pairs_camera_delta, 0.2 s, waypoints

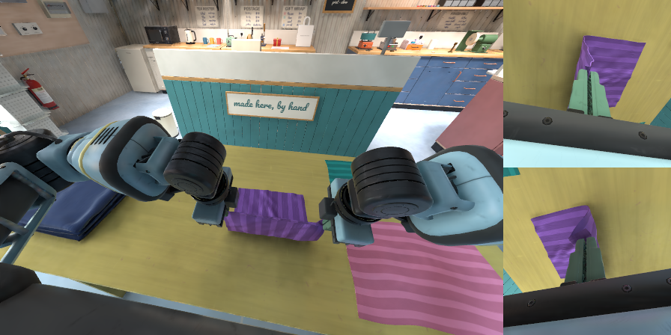R 179 132 390, 4 54 84, -15 83 -53, 2. L -69 107 418, 4 53 84, 14 -84 52, 3. Base. Head 9 43. Camera 1368, 0 -73 -68

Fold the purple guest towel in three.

R: position x=-2 y=+28 z=+0 rotation rx=-3.0 ry=-0.3 rz=+0.4 grip=-2 | L: position x=-4 y=+27 z=+0 rotation rx=-3.0 ry=-0.3 rz=+0.4 grip=+2 | base forward=+0 left=+0 turn_left=+0.0
